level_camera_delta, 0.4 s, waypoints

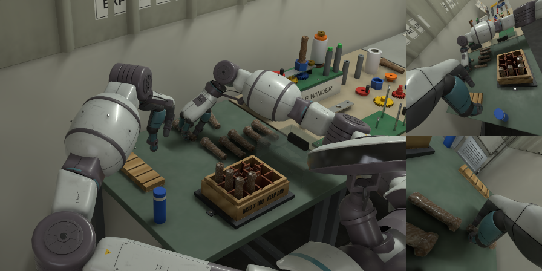R -8 1104 1695, -16 97 19, -82 -2 -57, 7, tips 21 37 153, 24 75 155, 8 54 86. L -87 872 1317, -1 100 0, -37 0 -93, 34, tips 21 -20 153, 21 -95 155, 9 -54 93. Base. Camera 1126, 2 55 84, 100 -3 0

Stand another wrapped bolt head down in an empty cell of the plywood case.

R501494501500500499493t502519495i503481493m500500494 L500500501500500500499t500500500i500501500m500500500 B500500500
